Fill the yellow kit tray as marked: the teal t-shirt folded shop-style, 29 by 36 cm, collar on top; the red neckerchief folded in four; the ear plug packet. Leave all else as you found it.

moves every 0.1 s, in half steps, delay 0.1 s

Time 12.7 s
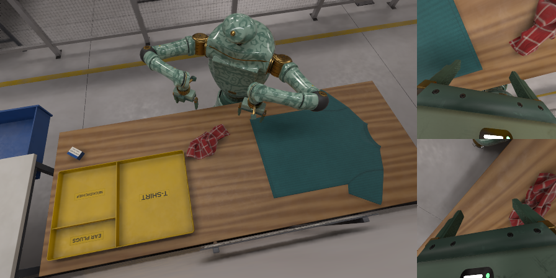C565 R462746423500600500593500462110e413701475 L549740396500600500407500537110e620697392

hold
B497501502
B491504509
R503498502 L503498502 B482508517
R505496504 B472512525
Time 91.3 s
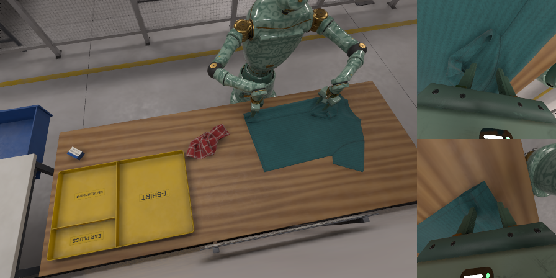C565 R560774426500600500503500600042e503727470 L672774434500600500453500589045e712721496

R500500517500466500500 L566498494500534500500
R499500512500474500500 L554498494500528500500
R499500509500482500500 L538500498498520499500
L520500500
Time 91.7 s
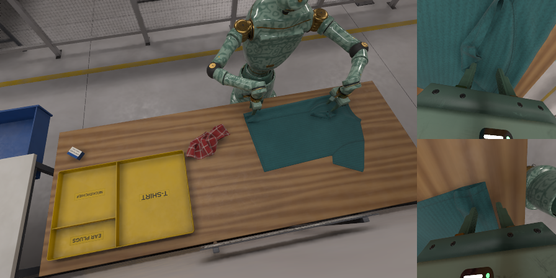C565 R560774429500600500480500598042e502729471 L685774433500600500476500597045e716723499

R500498503500498500497
L500498500500500500500
hold
hold
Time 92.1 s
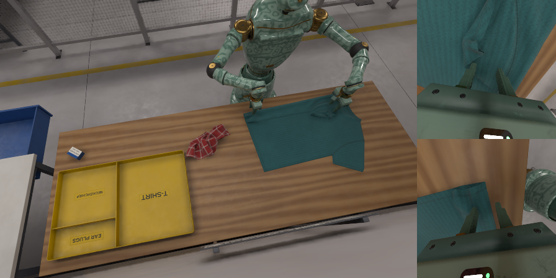C565 R560774430500600500478500598039e502729471 L687774433500600500478500598045e716723499

hold
R499494502 L499494502
R499480502e499480504 L499480502e498480503
R500464503497500500500e501456508 L499462502498500499500e492464507
R500450503e503440510 L498448503e487456508
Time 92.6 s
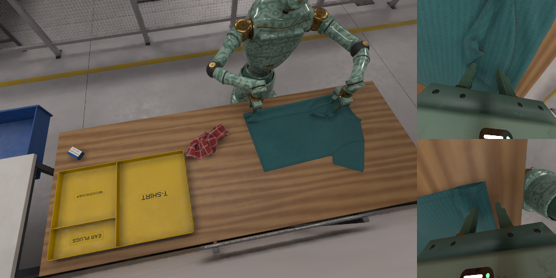C565 R560770430500600500478500598039e502724472 L687769433500600499478501598045e715718500

R499444502e503436510 L499444504e487456508
R499452502e504446508 L500452500e487460508
R500460500e506456509 L500462500e486464505
R502464501e506458509 L500466500e487466508
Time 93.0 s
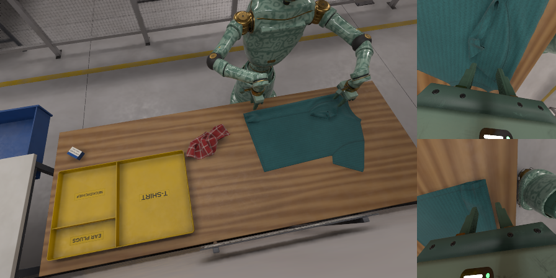C565 R560759430500600499478501598039e503711474 L687759433500600500478501598045e712709501

R502462501e506456509 L500462500e485466507
R499464502e506458509 L499464502e485466507
R500464500e506458509 L500464500e485466507
R500470500e507460508 L500470500e484472505
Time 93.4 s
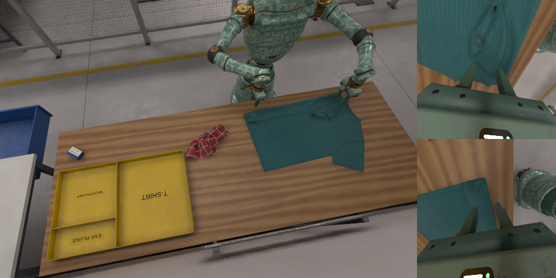C565 R560751430500600499478501598039e504702476 L687750433500600499478501598045e709701502

R500482500e507470508 L502484501e485482504
R500496500502500501500 L500496500e490496503
hold
L500500500502500501500
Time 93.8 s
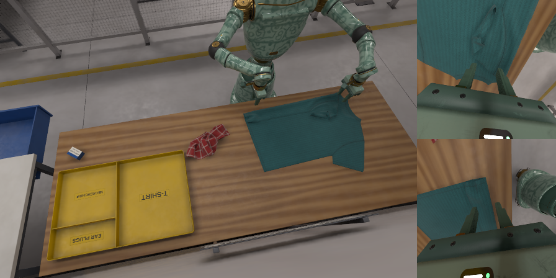C565 R560750430499600500478499598039e506698477 L687749433500600500478500598045e706700502

hold
hold
hold
B501500500
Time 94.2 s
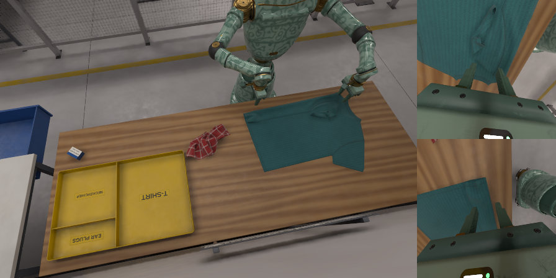C565 R560750430499600500478500598039e506698477 L687749433500600500478500598045e706699502

B502500500
B504500500
B506500500
B507500500
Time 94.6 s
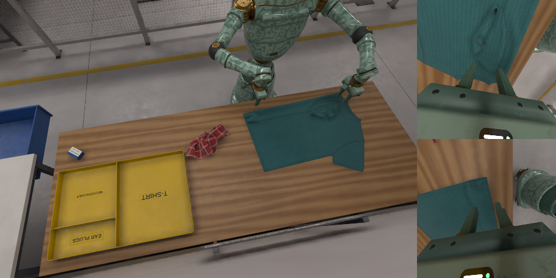C565 R560749428499600500478500598039e506698475 L687749431500600500478500598045e707699501

B508500500
B509500500
B510500500
B511500500
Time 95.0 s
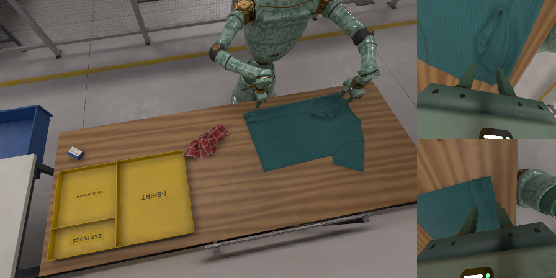C565 R561749424499600500478500598039e507698471 L688749428500600500478500598045e707699497

B513500500
B514500500
B515500500
B516500500
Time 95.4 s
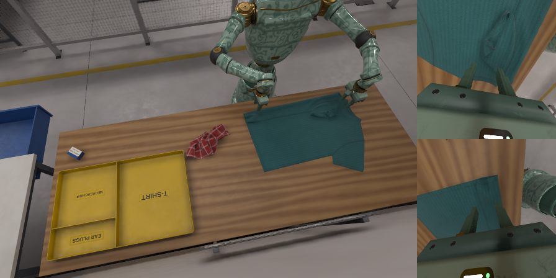C565 R562750418499600500478500598039e508698465 L689749421500600500478500598045e708699491

B517500500
B518500500
B519500500
B520500500
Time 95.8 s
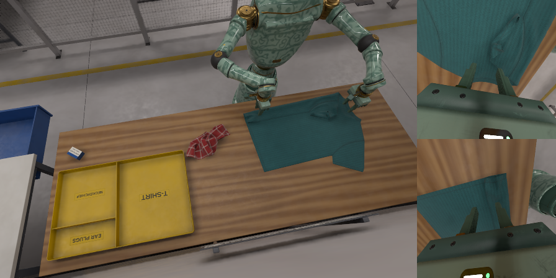C565 R563749410499600500478500598039e509698457 L690749414500600500478500598045e710699483

B520500500
B521500500
B522500500
B522500500
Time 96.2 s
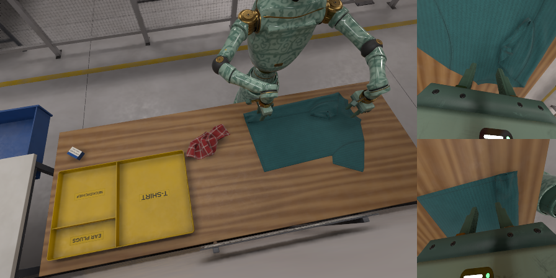C565 R565749401499600500478500598039e511698448 L692749405500600500478500598045e711699474

L500500500 B522500500
B523500500
B523500500
B523500501
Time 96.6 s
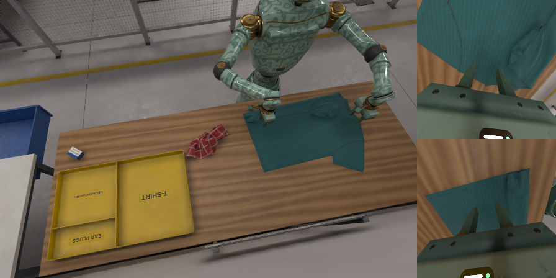C565 R567749391499600500478500598039e512698438 L694749394500600500478500598045e713699464

B523500501
B523500500
B523500500
B523500500
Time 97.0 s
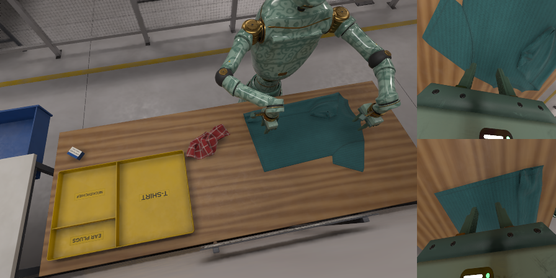C565 R569749381499600500478500598039e514698428 L696749385500600500478500597045e715699454

B523500500
B523500500
B522500500
B521500500
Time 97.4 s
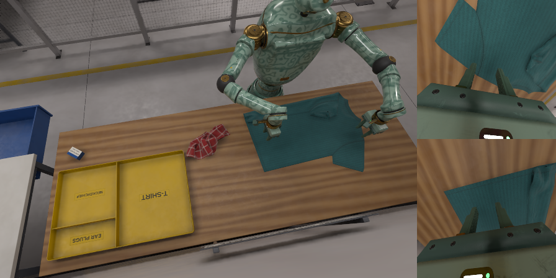C565 R570750371499600500478500598039e516698418 L697749374500600500478500597045e717699444

B521500500
B520500500
B519500500
B519500500
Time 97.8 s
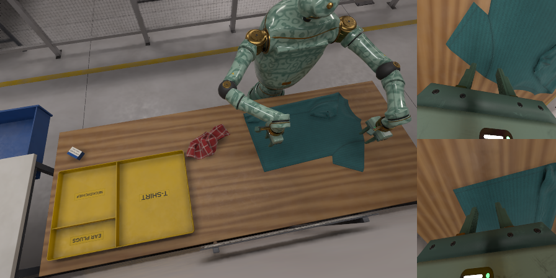C565 R572750362499600500478500598039e518698409 L699749366500600500478500597045e718699435

B518500500
B517500500
B516500500
B515500500
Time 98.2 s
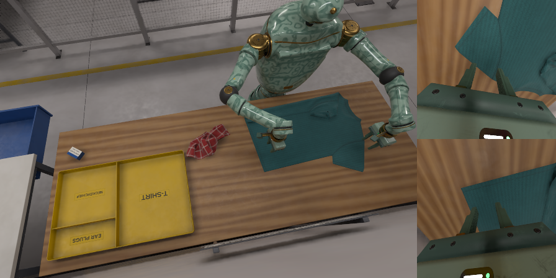C565 R573749355499600500478500598039e519698402 L700749358500600500478500597045e720699428

B514500500
B513500500
B512501500
B510501500
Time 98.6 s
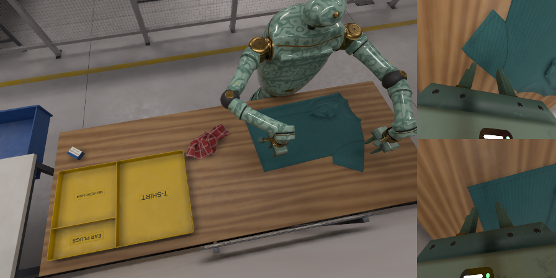C565 R574750349499600500478500598039e520698396 L701749352500600500478500597045e721699422

B509500500
B508499500
R499498502 B507500500
B505500500
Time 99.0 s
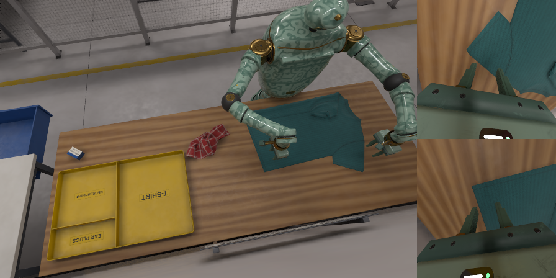C565 R575750345500600500478500598039e521698393 L702749349500600500478500597045e721699418

B504500500
hold
hold
hold
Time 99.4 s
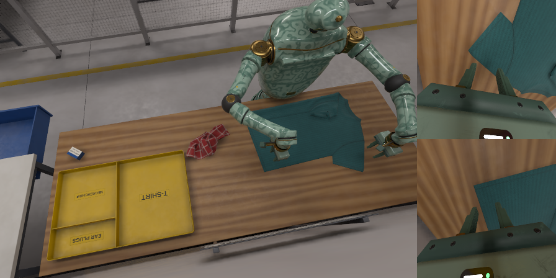C565 R575749344499600500478500598039e521698391 L702749348500600500478500597045e722699417

R497518498 L502518497
R494540491 L505542489
R492556487 L507558483
R492562487498500499497 L507564483
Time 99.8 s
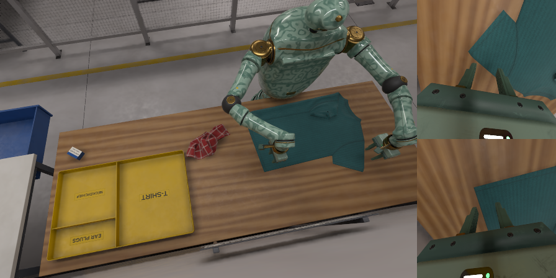C565 R574757343499600500478499598039e522702392 L703757346500600501478499598045e719703416

R493562490 L507564483
R493558490 L506560485
R494554491 L505552486497500500500
R496548495 L504548488
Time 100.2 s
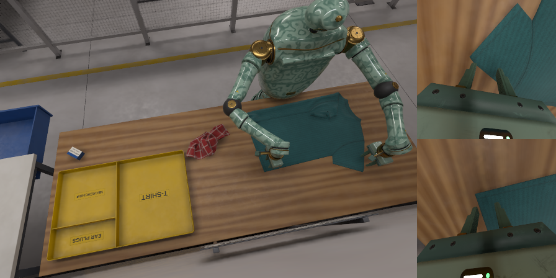C565 R573771340500600500478500598036e523709393 L705771343500600501478499598045e712709414

R498542496 L503542490
R498538496 L501538491
R500532497 L502530494
R500524500 L502522497
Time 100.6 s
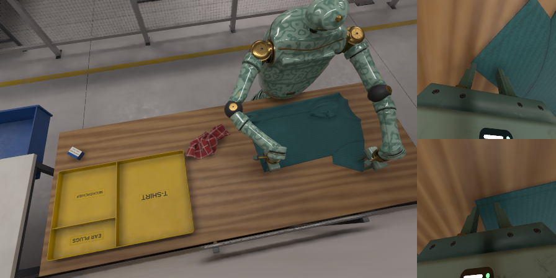C565 R572779340500600500478500598036e525713393 L705779341500600500478500598045e706712412

R502516501 L501514498
R499510502 L500510500
R499506502 L499506502
hold
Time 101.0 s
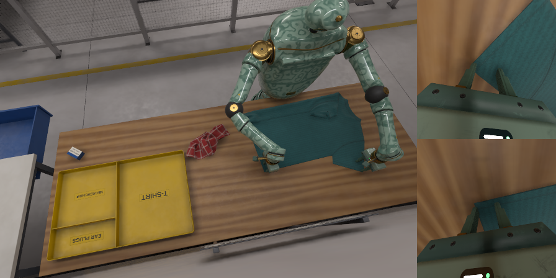C565 R572782340500600500478500597036e526715393 L705782340500600500478500598045e704712411

L500502500
hold
hold
R499504502500500500495 L500502503500500500492
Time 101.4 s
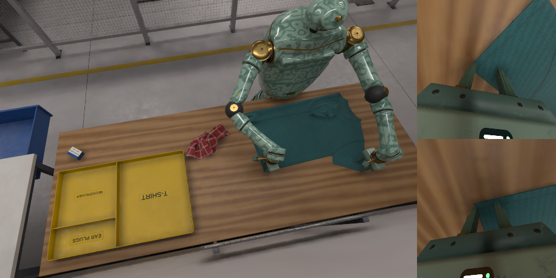C565 R572782340500600500478500597036e526715393 L705782340500600500478500598045e704712411

R499504504500500500490 L498502506500500500490
R498504506500500500490 L500502507
R498504506500500500497 L500502507500500500492
R497504508 L500502507
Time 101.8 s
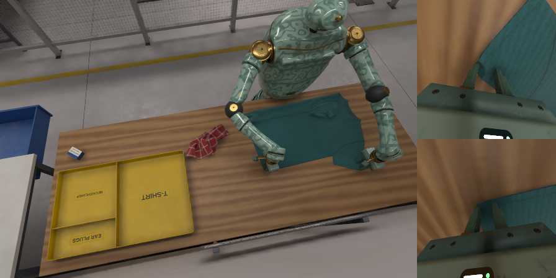C565 R572782340500600500478500597023e525715394 L705782341500600500478500598027e706713413

R498504506500500500496 L500502507500500500496
R498504506 L498502506
R498504506500500500496 L498502506500500500494
R498504506 L499502509
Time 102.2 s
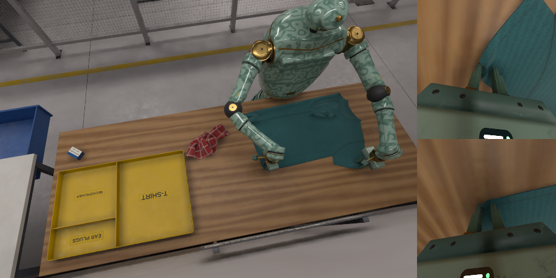C565 R572782341500600500478500597015e524715394 L705782342500600500478500598017e709714414

R498504506500500500496 L499502509501500498496
R498504506 L499502509
R498504506500500500497 L500502507500500500496
R497504508 L500502507
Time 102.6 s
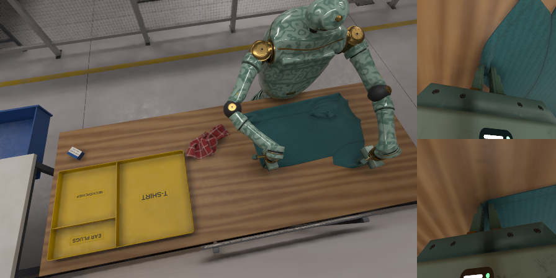C565 R572782342500600499477501597007e523715395 L704782344500600500478501598009e711714415

R498504506500500500495 L500502507500500500495
R498504506 L500502507
R500504507 L500502507
R498504506
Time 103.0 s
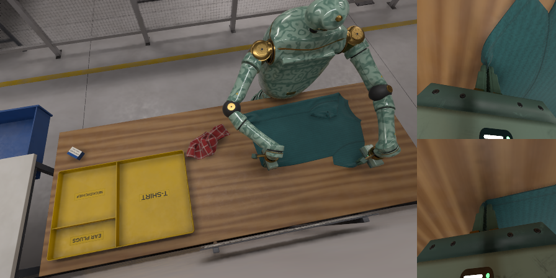C565 R571782343500600499478501597004e522715395 L704782345500600499478501598004e713715416

L499502504
hold
hold
R499496504500500500500 L500490507500498500500
R500488507498500499500 L499474512497498500500
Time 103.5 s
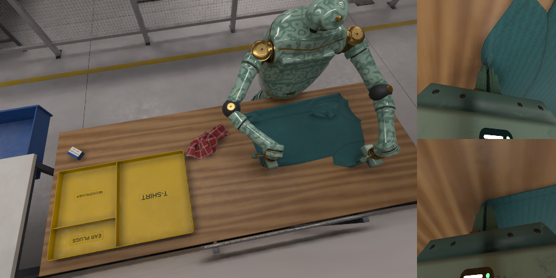C565 R571782343500600499478501597004e522715395 L704781345500600499478501598004e714715417

R500480507494500498500 L497460515494500498500
R499476509491502499500 L496452519492500497500e545480523
R497478510491500499500 L495450524491500499500
R497480510491500499500 L496452526493500500500
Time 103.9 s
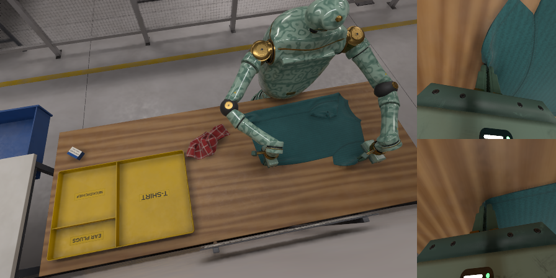C565 R571778345501600494478506597004e518713397 L703773349502600494478507597004e724712422

R498482513492500497500 L494454528493500500500
R497484515492500497500 L493456530491500499500
R495486514491500499500 L492460534492500497500
R497486515491500499500 L493462537494500498500
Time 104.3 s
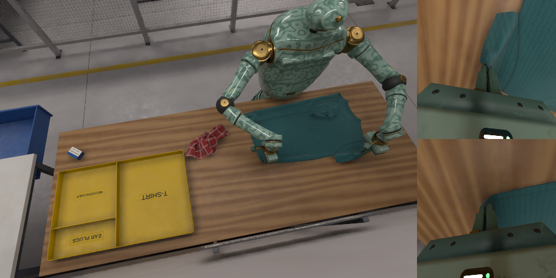C565 R571774347503599487478513597004e513712400 L702763355503599487478514597004e732708428

R495488516491500499500 L493466537493500500500
R496488519492500497500 L492468539491500499500
R493488522492500497500 L491470543491500499500
R492490524491500499500 L490474545492500497500
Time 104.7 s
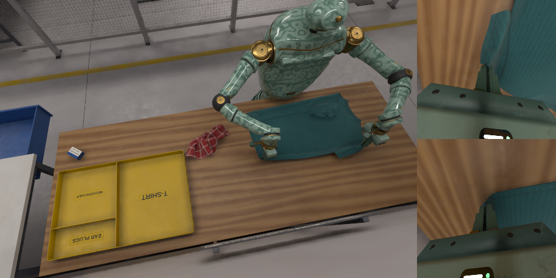C565 R570771351505598481478520596004e508711404 L700755363504598480478520595004e738705435

R496492519 L491480536494500498500
R498494513496500499500 L494486525
R498496506 L498494513
L499498504500500500500
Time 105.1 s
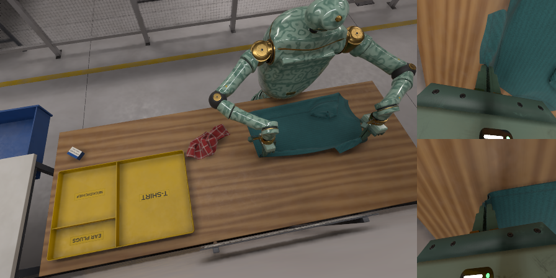C565 R569770355505597476478524595004e505710406 L699751370505597477478524595004e741703439

hold
L500500500
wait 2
R500500500
R500500497 B499500500
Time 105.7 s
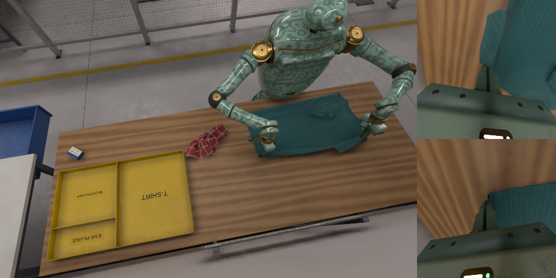C565 R569770355505597476478524595004e505710406 L699752370505597477479524595004e741703439

R502500494 B497500500
R503498490 B494500500
R502498487 B492500500
R503498485 B491500500
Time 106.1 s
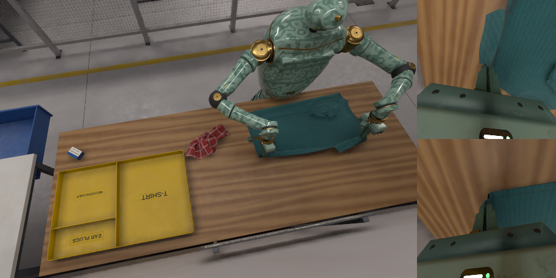C565 R569770354505597477478524595004e506710407 L698752372505597477479524595004e741704441

R504498481 B490500500
R505498476 B488500500
R505498476 B487500500
R506498475 B486500500
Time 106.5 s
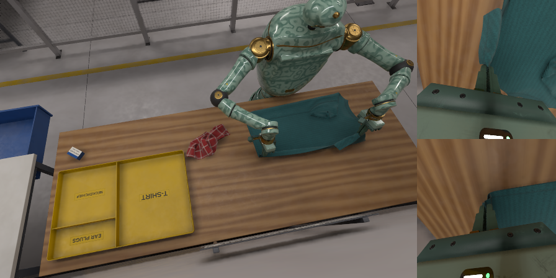C565 R569770355505597477478524595004e508711410 L697752377505597477479524595004e740704446

R506498472 B485499500
R507498470 B485499500
R504498471 B485500500
R505498469 B484500500
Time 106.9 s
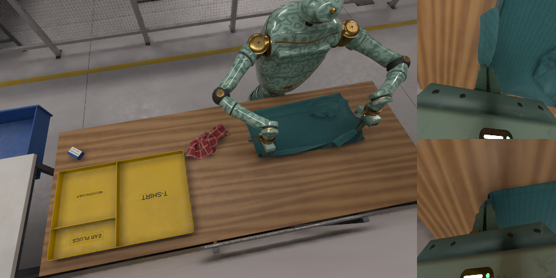C565 R569770354505597477478524595004e511711413 L696752384505597477479524595004e739704452

R507498470 B484500500
R506498472 B485500500
R506498472 B485500500
R507498473 B486500500
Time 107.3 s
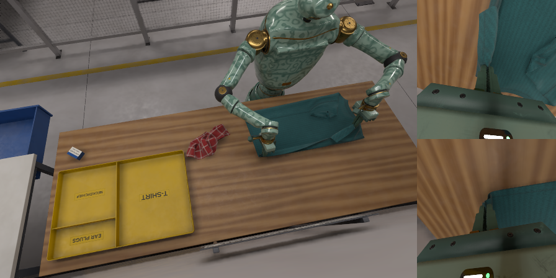C565 R569770354505597477478524595004e514712417 L695752390505597477479524595004e737704459

R505498476 B487500500
R504498478 B488500500
R504500481 B490500500
R503498485 B492499500
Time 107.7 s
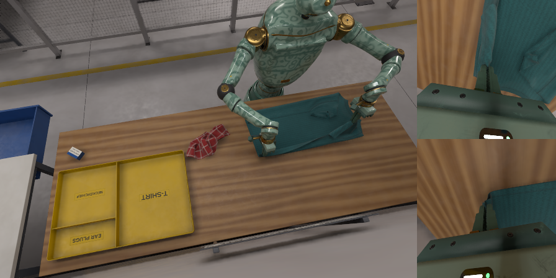C565 R569770355505597477478524595004e517712420 L694752396505597477479524595004e737704464

R502498487 B493499500
R501500491498500499500 B495500500
R501500496 B497500500
hold
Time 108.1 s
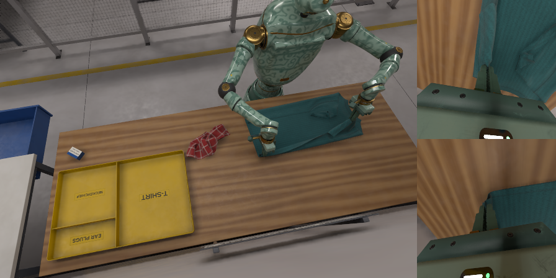C565 R569770355506597476478525595004e518712422 L693752398505597477479524595004e736704467

hold
R500498500
hold
hold
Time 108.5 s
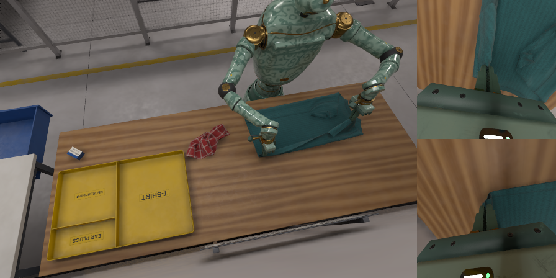C565 R569770355506597476478524595004e518712422 L693752398505597477479524595004e736704467

hold
hold
R499500509496500499500 L496504512496500499500
R495502516491500499500 L493510522491500499500
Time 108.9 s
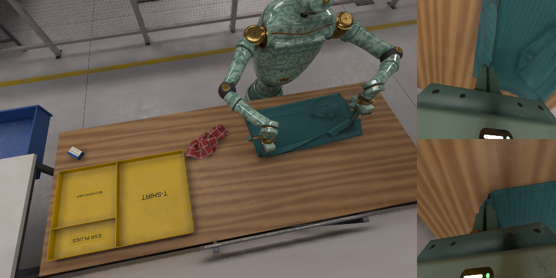C565 R569770355506597475478526594004e517712422 L693752399505597476479525594004e736704467

R492504524490500497500 L490516530490500497500
R493506527488500496500 L488520536488500496500
R494508525487500498500 L488524536485500497500
R493508522487500498500 L488526536485500497500
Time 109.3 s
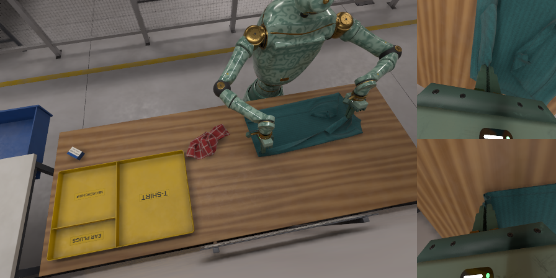C565 R567771360508594466479535591004e510714427 L690757406508594466479535592004e739707474

R495508521490502497500 L491526536488500499500
R496508519491500496500 L492528534491500499500
R495508516491500499500 L491530533492500497500
R497510515493500500500 L491530533492500497500
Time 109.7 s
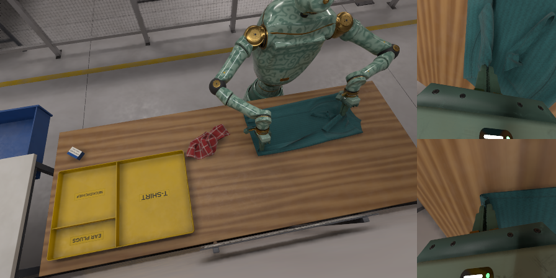C565 R566773364509591459480542589004e505715431 L688763413509591459480542589004e741710479

R497510515492500497500 L494532532491500499500
R497512515492500497500 L495536531493500500500
R499510512491500499500 L493536530493500500500
R499510509493500500500 L494536528492500497500
